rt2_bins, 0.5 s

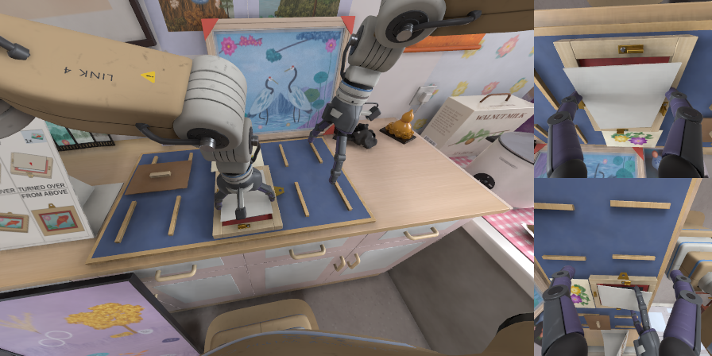R 436 -210 145, 0 17 -98, -100 2 0, 126, tips 0 -79 143, 0 79 144. L 391 -6 60, 21 -4 -98, 1 100 -4, 122, tips 0 71 146, 0 -68 147. Base. Head -10 47. Camera 115 -15 444, 67 -11 -73, -17 -99 0

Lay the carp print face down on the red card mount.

0 128 128 128 128 128 128 0 128 128 128 128 128 128 131 129 123 136 129 126 38 128 128 128 128 128 128 128 128 128 128 128
